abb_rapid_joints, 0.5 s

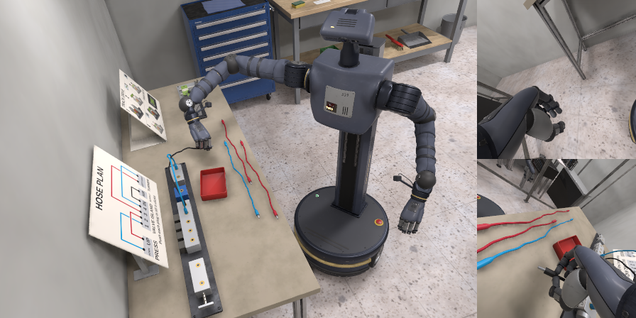R joints 105 86 -116 84 -50 67 90, 454 -488 918, 12 -4 -99, 28 96 0, 0, tips 17 35 106, 19 54 108, 7 44 65, -10 42 57, -21 40 52. L joints -51 6 27 120 44 -41 -31, 201 363 659, 0 0 -100, -100 0 0, 15, tips 15 -32 124, 21 -62 125, 4 -62 126, -12 -63 122, -28 -65 109. Torso joints 671. Base. Camera 1255 518 1936, -53 -53 -66, -61 78 -13
T_ROB_R: MoveAbsJ [104.8,85.7,-116.2,83.9,-50.4,67.0,90.2], vmax, fine, tool0;
T_ROB_R: g_MoveTo 0.0;
T_ROB_R: Set_thumb [17.2,35.1,106.5];
T_ROB_R: Set_index [18.7,54.2,108.0];
T_ROB_R: Set_middle [6.7,43.7,64.5];
T_ROB_R: Set_ring [-9.7,41.5,57.2];
T_ROB_R: Set_little [-21.2,40.0,52.1];
T_ROB_L: MoveAbsJ [-51.5,5.5,27.1,120.4,44.1,-41.2,-31.3], vmax, fine, tool0;
T_ROB_L: g_MoveTo 15.1;
T_ROB_L: Set_thumb [15.1,-31.7,124.2];
T_ROB_L: Set_index [21.0,-61.8,125.5];
T_ROB_L: Set_middle [4.1,-61.8,125.6];
T_ROB_L: Set_ring [-12.5,-62.8,121.7];
T_ROB_L: Set_little [-27.7,-64.9,109.2];
Set_torso [670.7];
Set_base [0.0,0.0,0.0];

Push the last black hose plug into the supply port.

T_ROB_R: MoveAbsJ [106.3,90.7,-112.1,94.5,-55.5,52.5,84.9], vmax, fine, tool0;
T_ROB_R: g_MoveTo 0.5;
T_ROB_R: Set_thumb [19.2,51.2,97.5];
T_ROB_R: Set_index [22.1,40.1,99.0];
T_ROB_R: Set_middle [6.6,44.7,62.5];
T_ROB_R: Set_ring [-10.7,42.5,56.2];
T_ROB_R: Set_little [-21.0,40.8,51.3];
T_ROB_L: g_MoveTo 15.2;
T_ROB_L: Set_thumb [15.4,-31.1,124.8];
T_ROB_L: Set_index [21.0,-61.7,125.5];
T_ROB_L: Set_middle [4.1,-61.9,125.7];
T_ROB_L: Set_ring [-12.5,-63.0,121.8];
T_ROB_L: Set_little [-27.7,-65.2,109.0];
